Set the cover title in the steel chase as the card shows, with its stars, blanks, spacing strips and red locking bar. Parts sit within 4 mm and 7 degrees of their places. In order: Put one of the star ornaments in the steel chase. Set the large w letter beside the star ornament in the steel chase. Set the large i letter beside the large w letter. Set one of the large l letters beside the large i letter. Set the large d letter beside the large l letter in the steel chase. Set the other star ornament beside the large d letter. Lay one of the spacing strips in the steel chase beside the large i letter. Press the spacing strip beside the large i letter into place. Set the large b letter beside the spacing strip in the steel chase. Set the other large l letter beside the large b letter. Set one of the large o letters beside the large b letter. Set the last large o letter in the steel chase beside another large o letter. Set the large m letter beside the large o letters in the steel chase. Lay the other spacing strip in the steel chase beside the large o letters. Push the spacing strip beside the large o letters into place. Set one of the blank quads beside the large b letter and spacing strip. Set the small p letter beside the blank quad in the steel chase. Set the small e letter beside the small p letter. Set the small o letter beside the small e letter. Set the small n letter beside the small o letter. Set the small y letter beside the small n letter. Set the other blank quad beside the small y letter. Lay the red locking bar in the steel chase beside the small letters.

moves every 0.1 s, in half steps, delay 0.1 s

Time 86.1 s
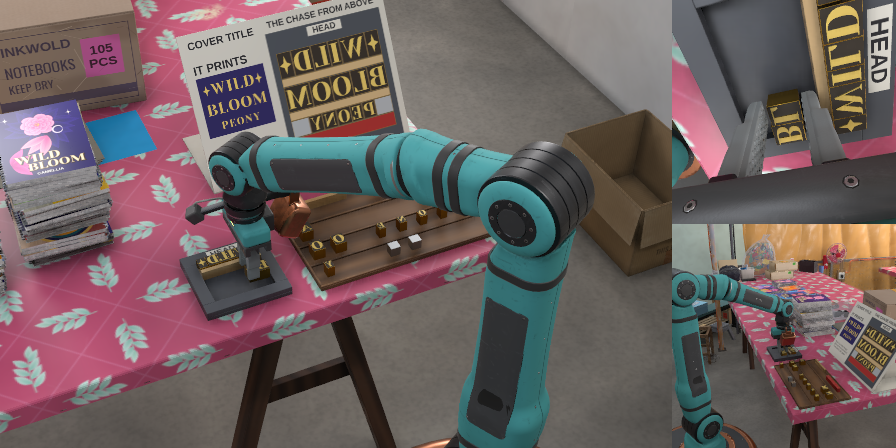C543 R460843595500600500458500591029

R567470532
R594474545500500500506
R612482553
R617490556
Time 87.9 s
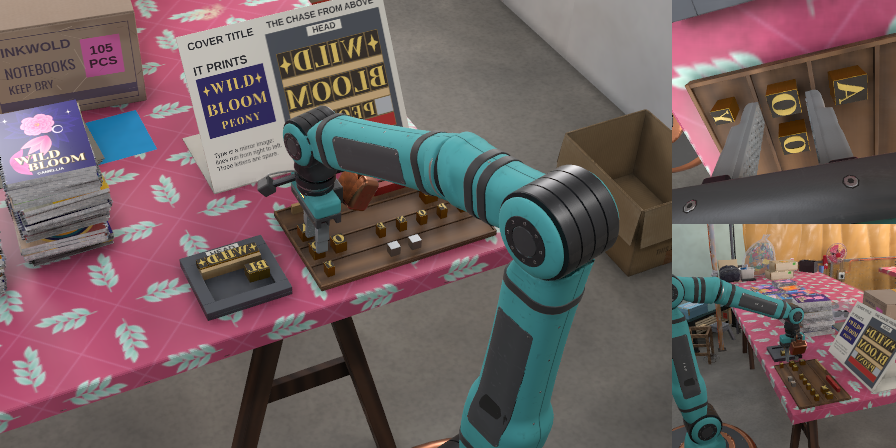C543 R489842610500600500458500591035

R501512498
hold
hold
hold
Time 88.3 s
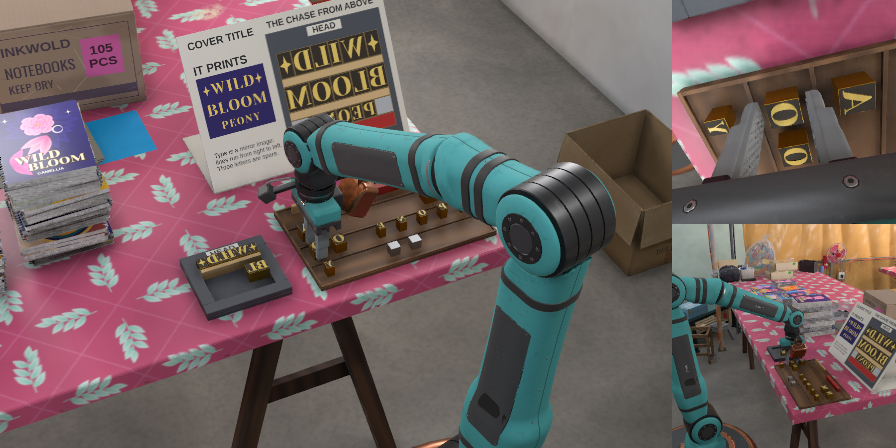C543 R489845610500600500458500591035

R503498499500500500487
hold
hold
R500498500500500500495
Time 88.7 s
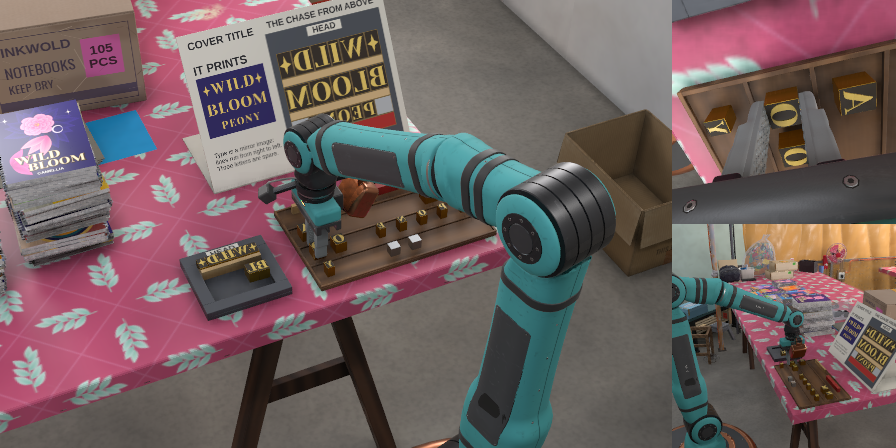C543 R489845610500600500458500591025

R500492500
R501482498
R501468498
R501454498
R494452495
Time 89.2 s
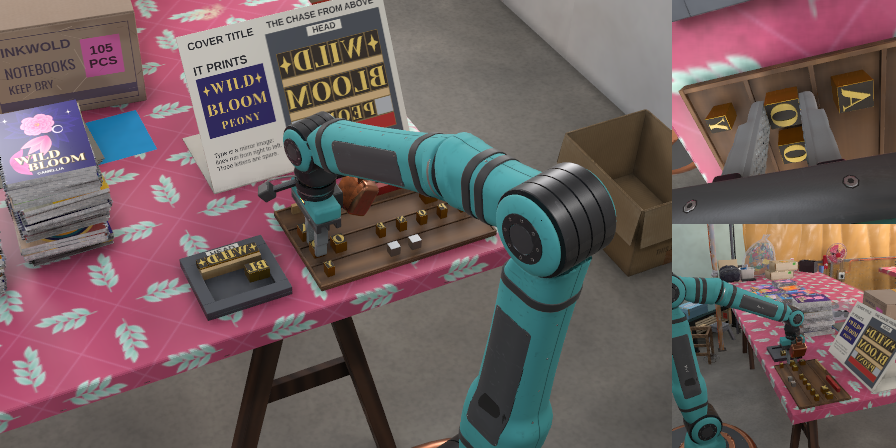C543 R489843610500600500458500591025

R479458488
R458470476
R434476466
R412482456
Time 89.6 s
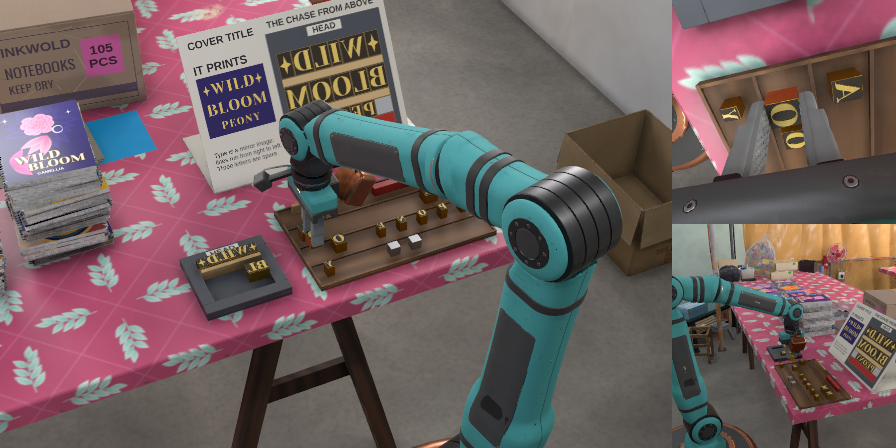C543 R486837608500600500458500591025

R397486446
R390494443
R391502444
R402508449
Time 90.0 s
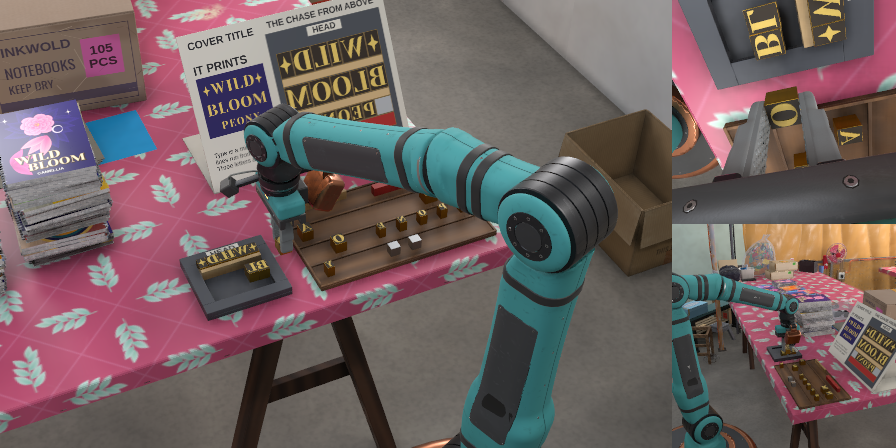C543 R472835601501600500459500591025

R419512456
R440510468
R462508478
R479506488
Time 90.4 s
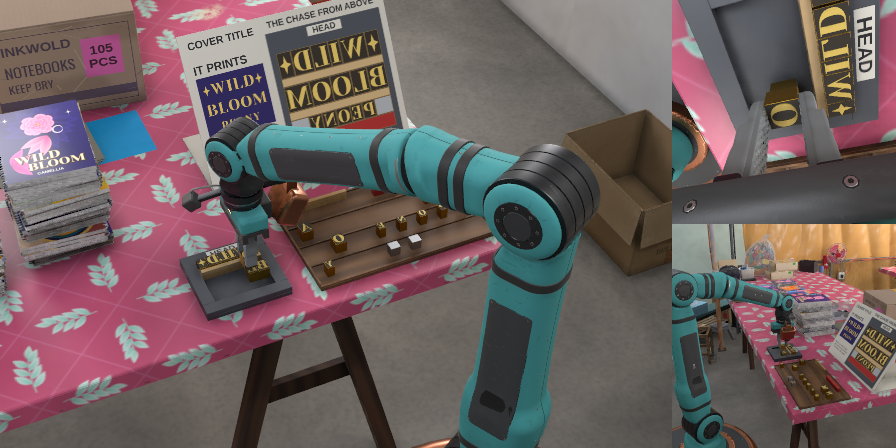C543 R458837595501600500458500591025

hold
hold
hold
hold
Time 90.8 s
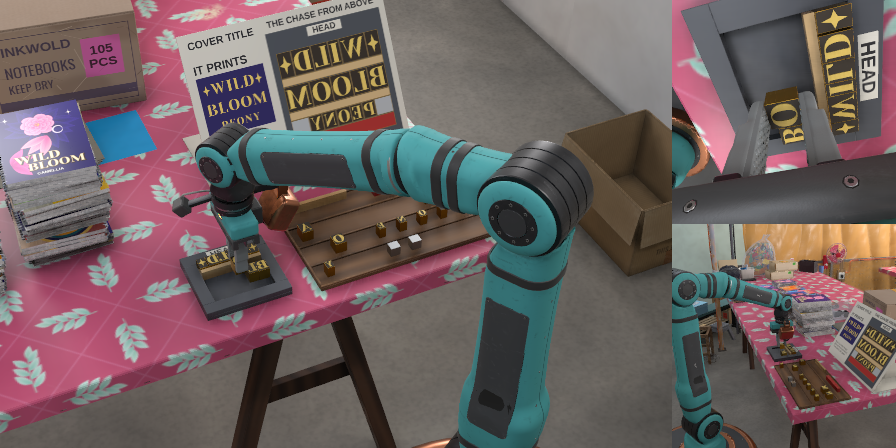C543 R455838593500600500458500591025

hold
R503510499
R503522499
R503534499
R503536499
R504528500
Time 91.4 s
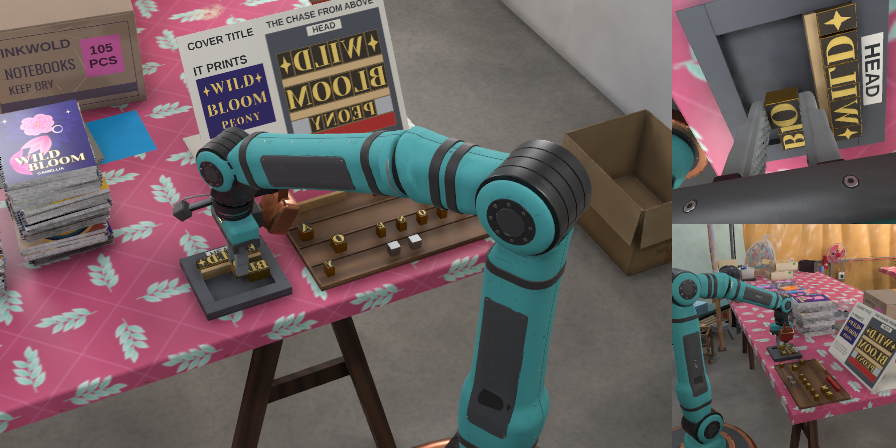C543 R455841593500600500458500591025

R506520501
hold
R504502500502500501510
R502498501502500501504
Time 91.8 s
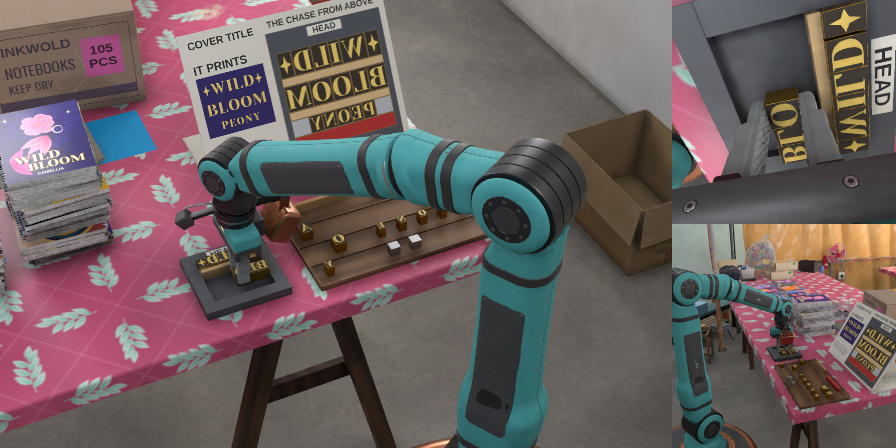C543 R456845593500600500458500591025

hold
hold
hold
hold
R501482498
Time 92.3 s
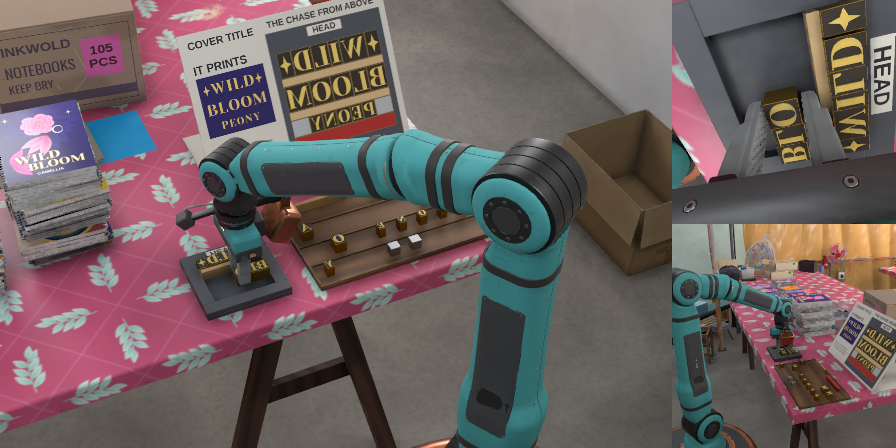C543 R456845594500600500458500591029

R504468500
R515462505
R534466513
R558474527
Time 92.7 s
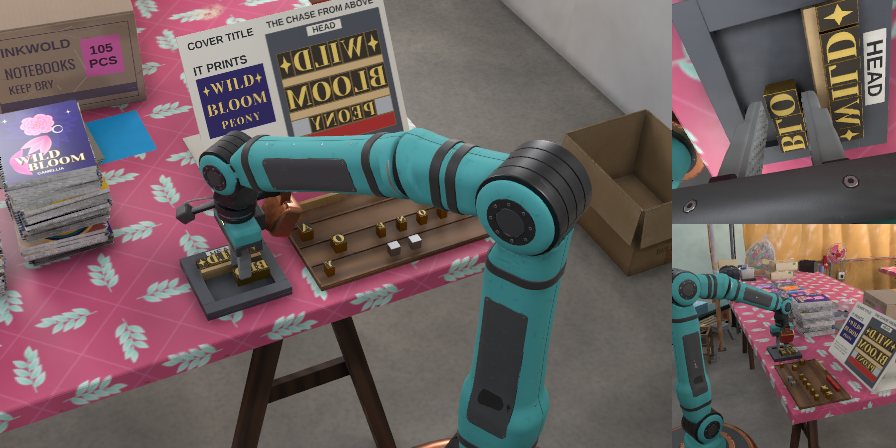C543 R457841594500600500459500591029

R580476536500500500506
R600480546
R611482551
R617488556
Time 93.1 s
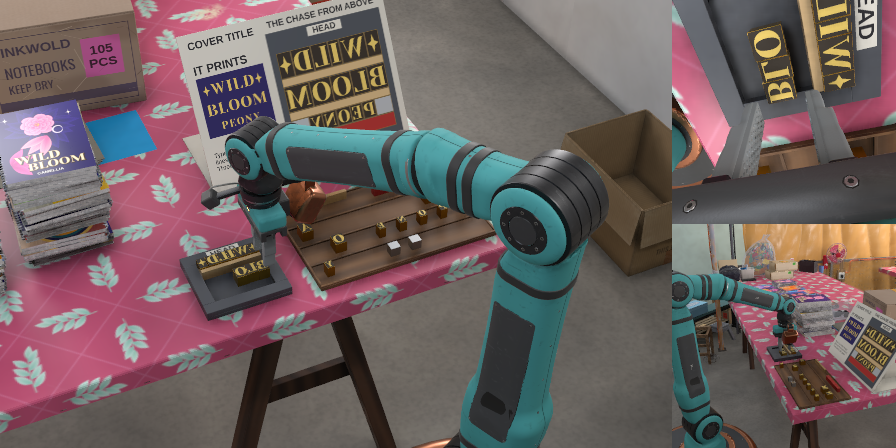C543 R468838599500600500459500591035

R619492557
R616500555
R607504549
R591508541
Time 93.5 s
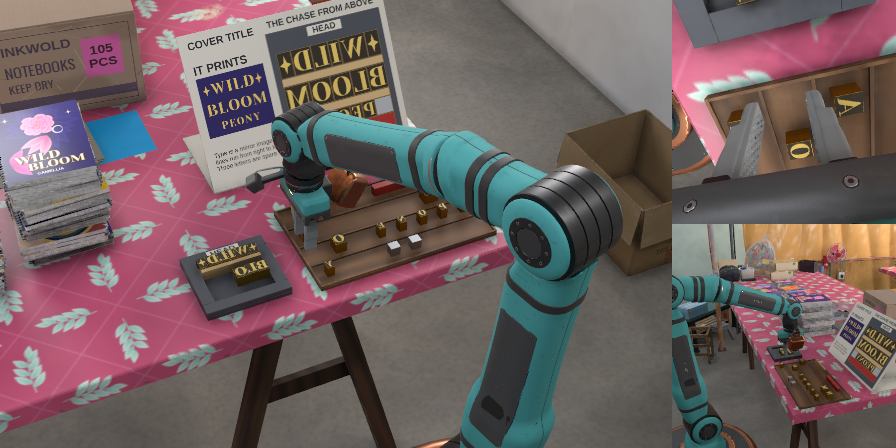C543 R486837608499600500459500591035

R573508533
R551508523
R533506515
hold
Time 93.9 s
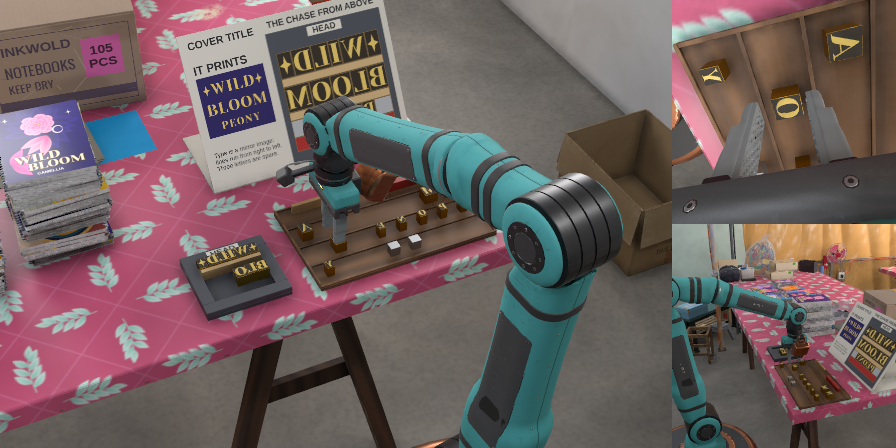C543 R497839613499600500458500591035

hold
hold
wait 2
R501510498
R501522498
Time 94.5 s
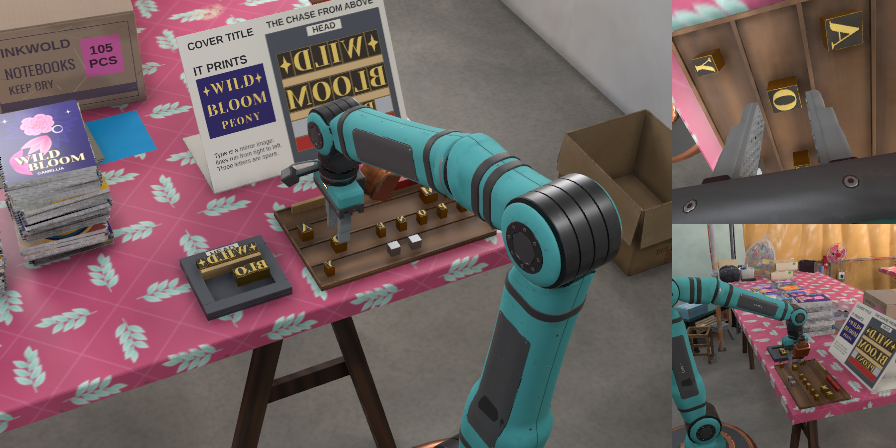C543 R498839614500600500459500591035

R501532498
R500532500
R500524500
hold
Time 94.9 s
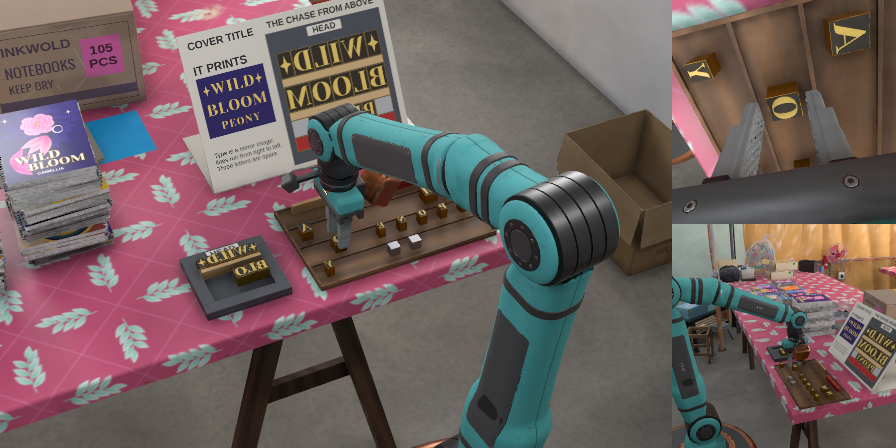C543 R498843614500600500459500591035

R501506498
hold
R501498498500500500487
hold
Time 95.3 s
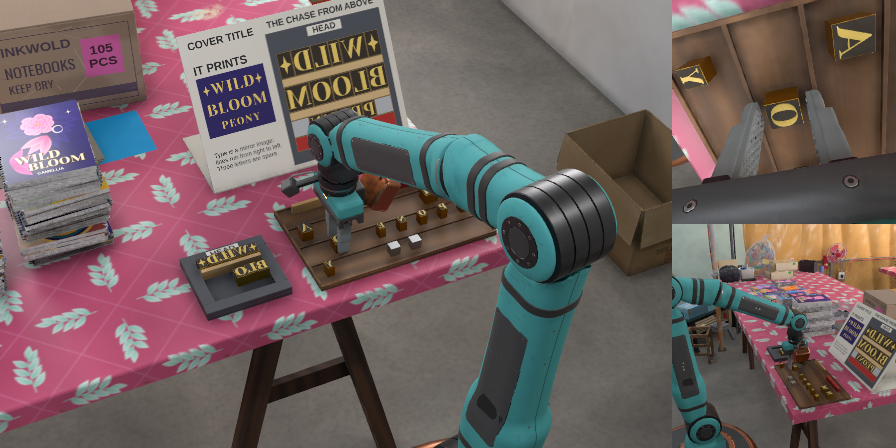C543 R498845614500600500459500591035

hold
R501498498500500500495
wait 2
R501496498
R501486498
R501474498
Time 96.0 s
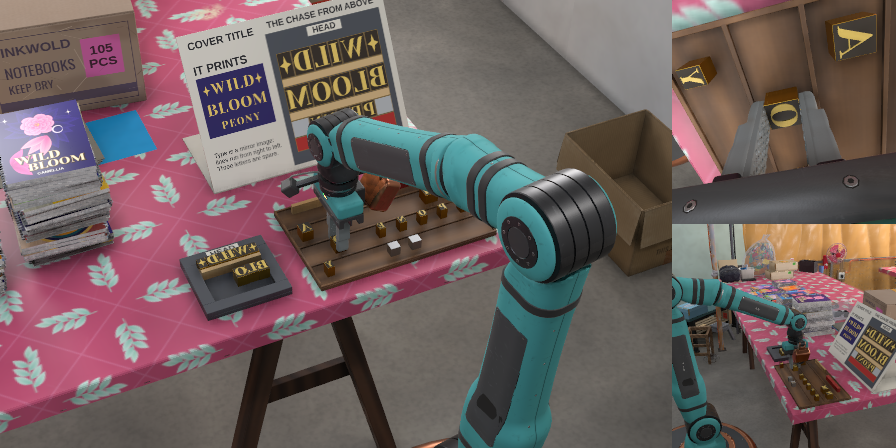C543 R498845614500600500459500591025

R501460498
R499452497
R484456491
R466464482
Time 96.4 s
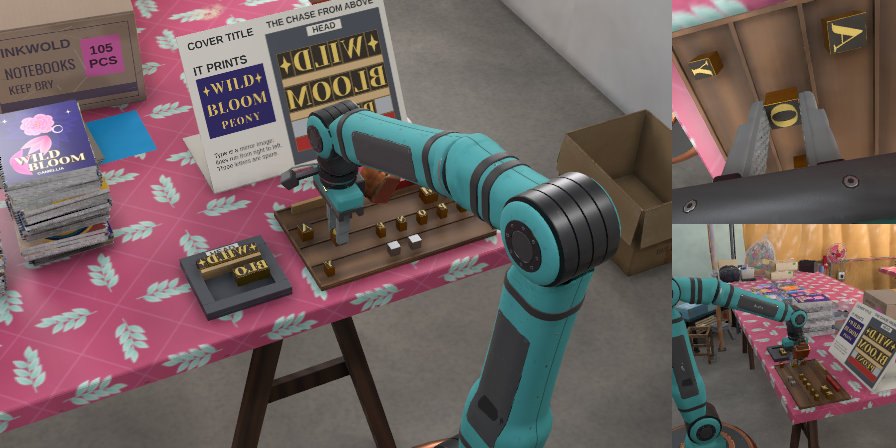C543 R498840614500600500459500591025

R437474469
R412480456
R391484446
R379488438
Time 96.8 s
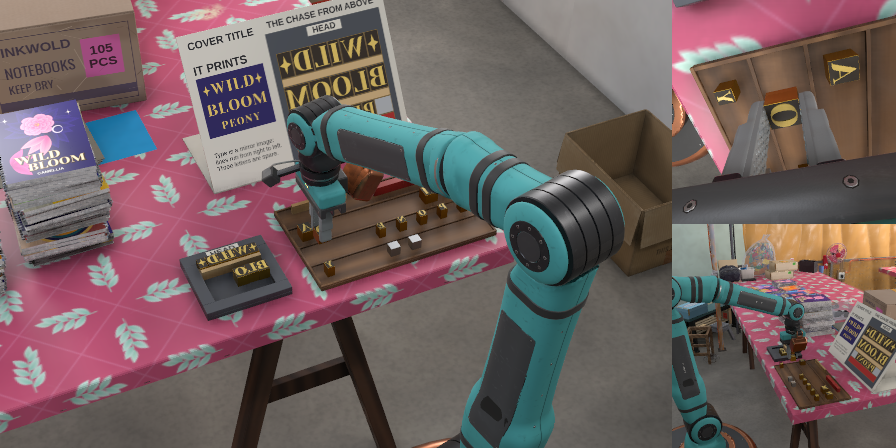C543 R489836610500600500459500591025

R371494435
R368498433
R371502435
R380508439
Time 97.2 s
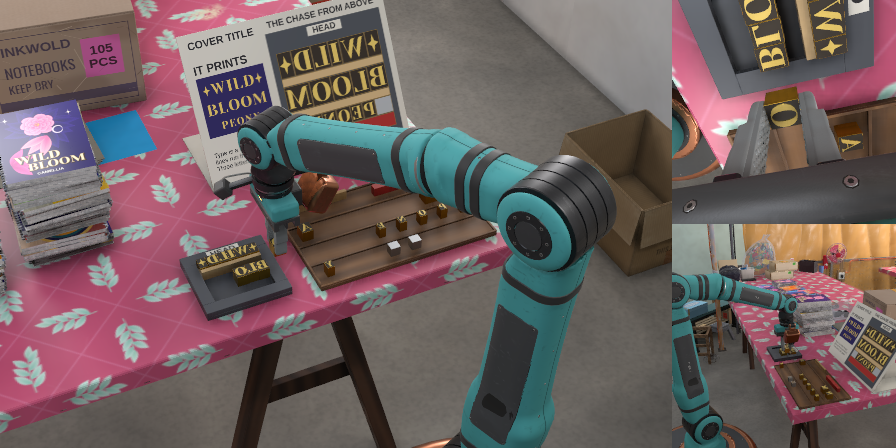C543 R469835600501600501459500591025

R399512447
R420512459
R444508473
R466506482
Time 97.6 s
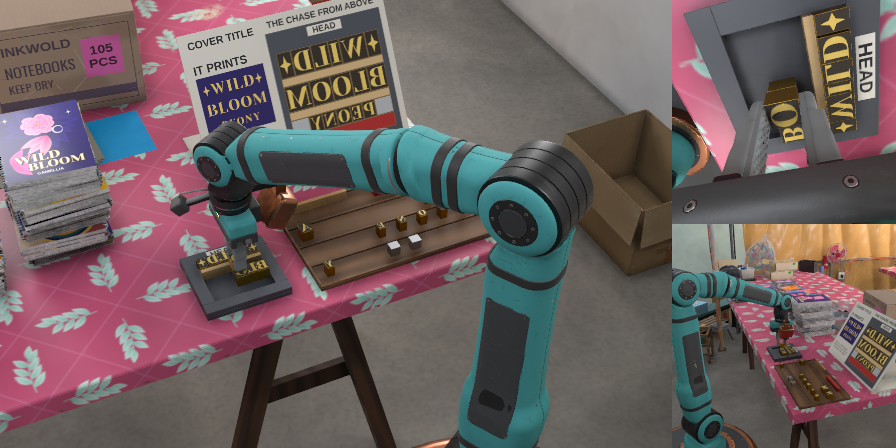C543 R453837592501600500459500591025

hold
R494500495
hold
hold
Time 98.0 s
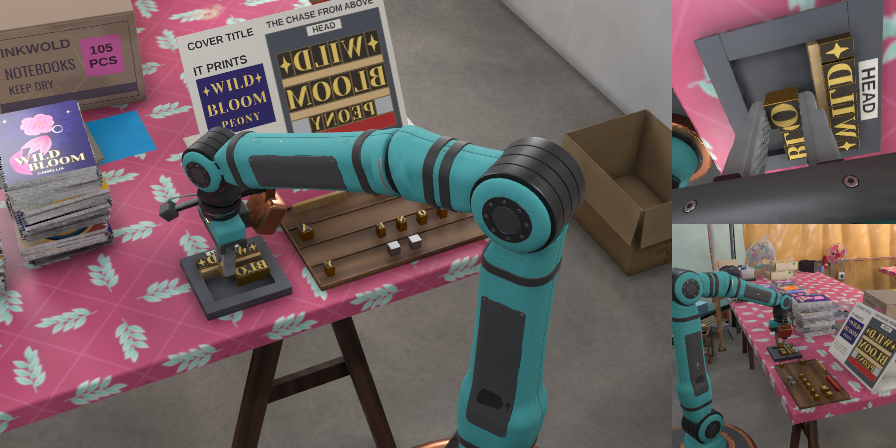C543 R450838591500600500458500591025

hold
R503510499
R503524499
R504536500
R504536500
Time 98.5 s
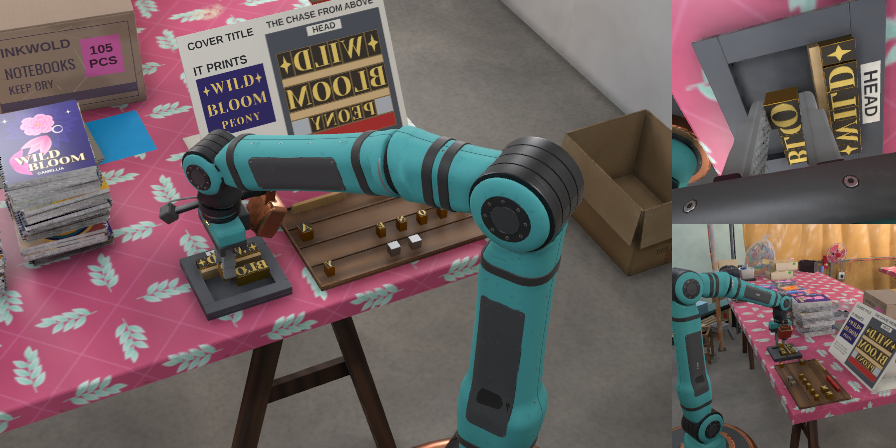C543 R450840591500600500458500591025

R506528501
R506518501
hold
R504504500500500500510
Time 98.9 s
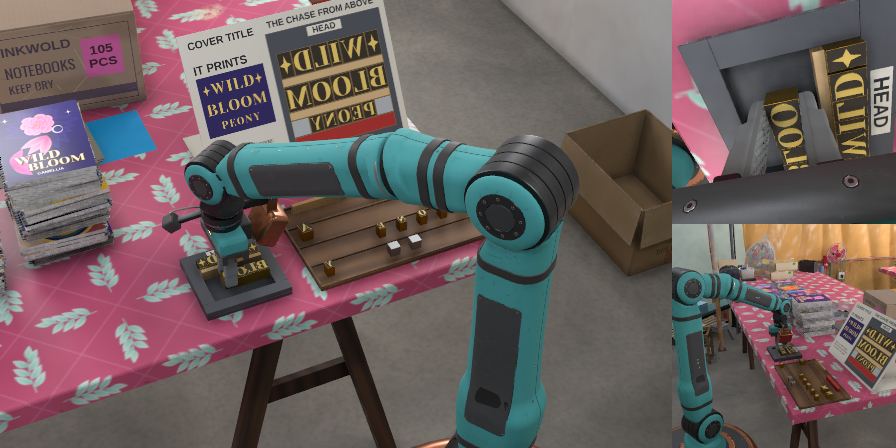C543 R451845591500600500459500591025

R502500501500500500504
hold
hold
hold
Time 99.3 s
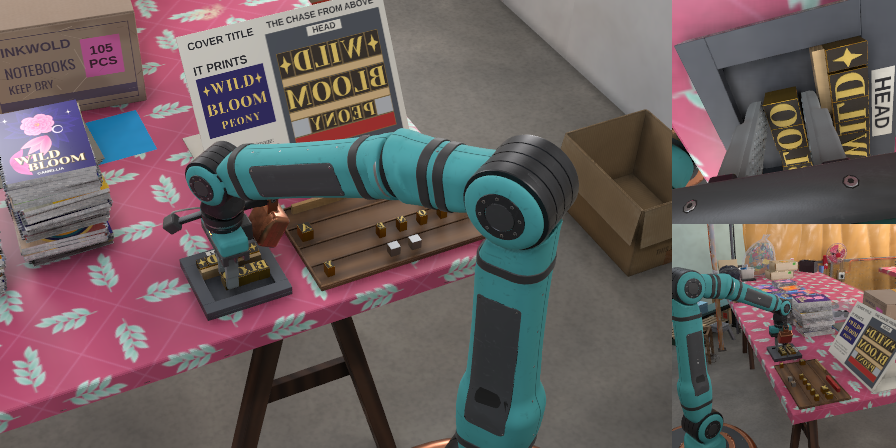C543 R451845591500600500458500591029

hold
R503482499
R504466500
R516462507
R534468518
R559478535
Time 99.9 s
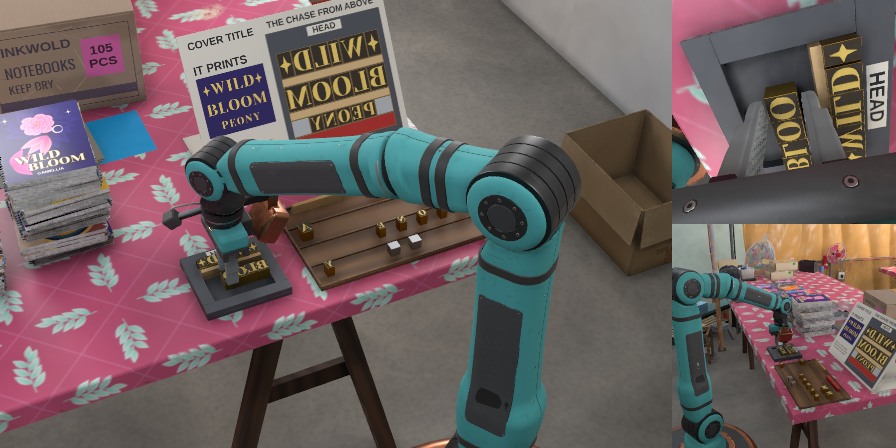C543 R451842591500600500459500591029

R581484548500500500506
R602486562
R614486569
R621486573
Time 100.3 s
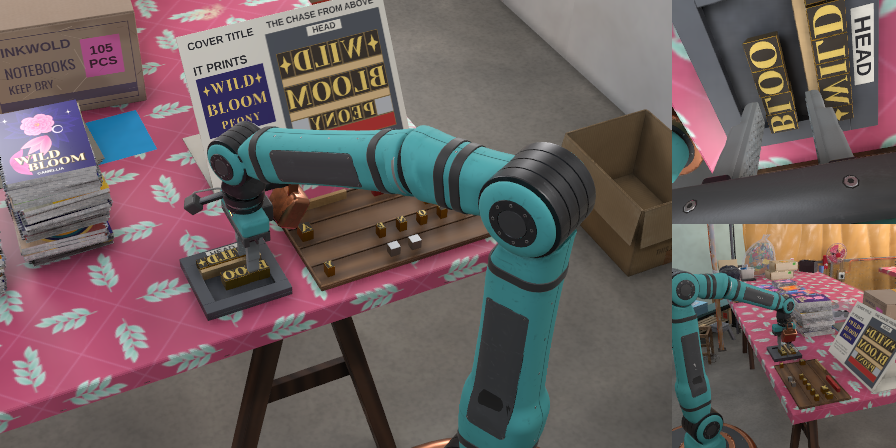C543 R461839598500600500458500591035

R623488573
R624490576
R624492576
R624494576
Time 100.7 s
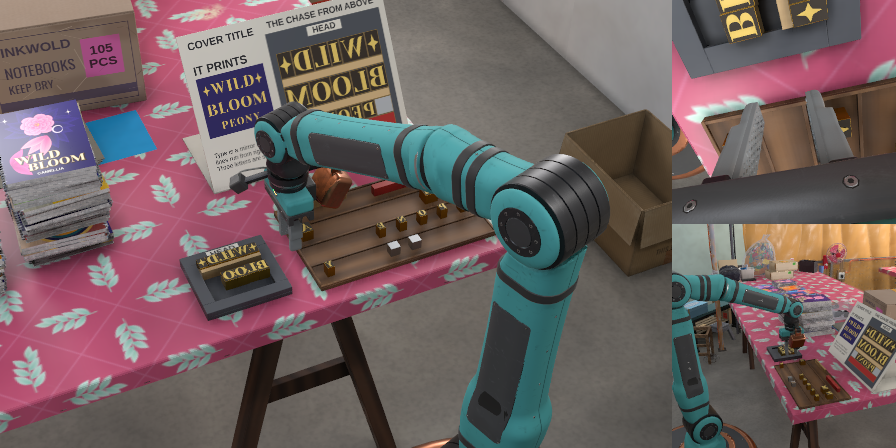C543 R479838609500600499459500591035

R624494576
R624496576
R624498576
R624500576
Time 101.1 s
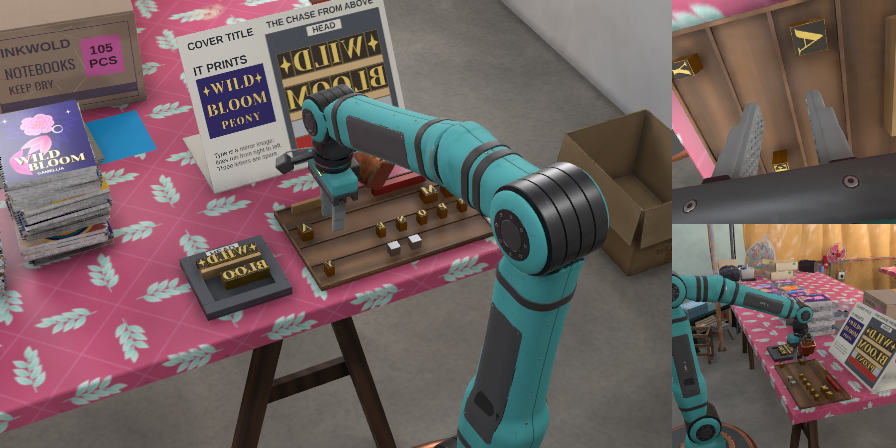C543 R498837621499600499459500591035

R624500576
R624502576
R624502576
R618504573
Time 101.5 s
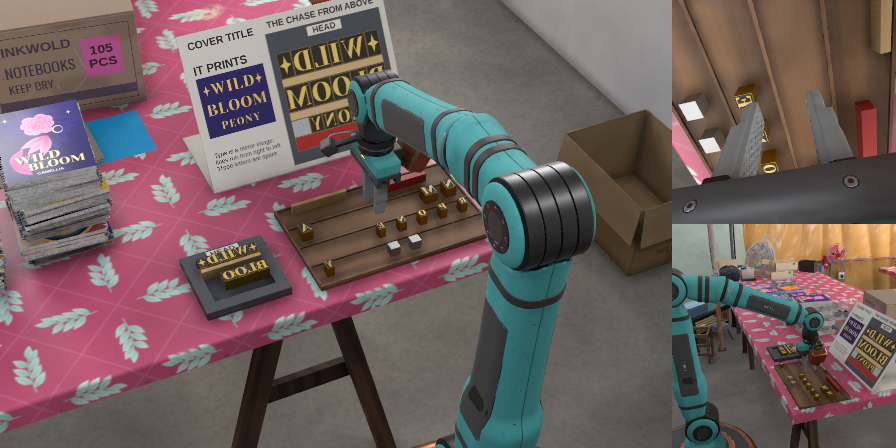C543 R516837633499600499459500591035

R612506568
R594506558
R576506545
R552504530
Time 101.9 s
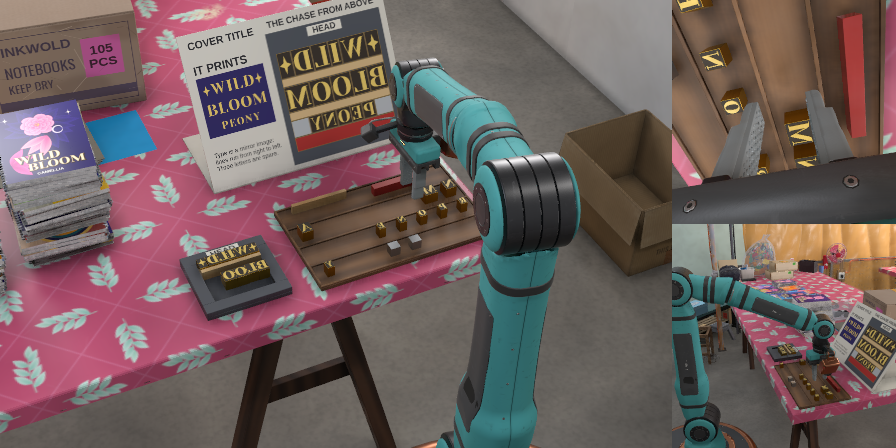C543 R534838644499600499459500591035

R533504519
hold
hold
hold
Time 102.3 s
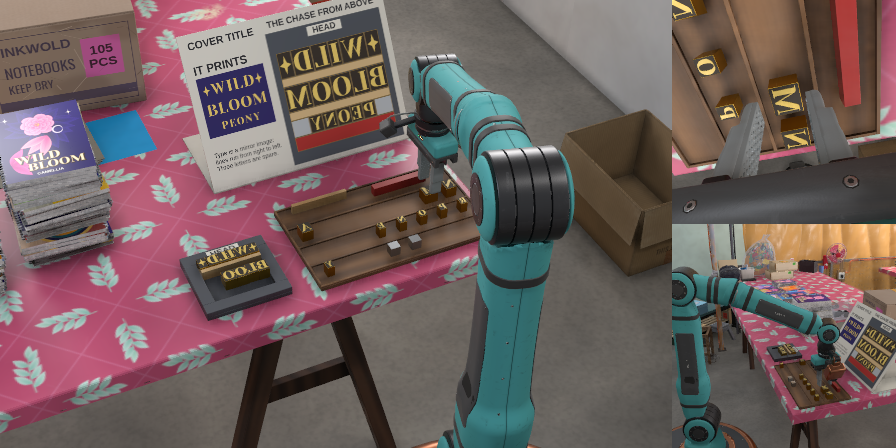C543 R541839648500600500459500591035

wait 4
R499498497
hold
hold
R496510498
R496522498
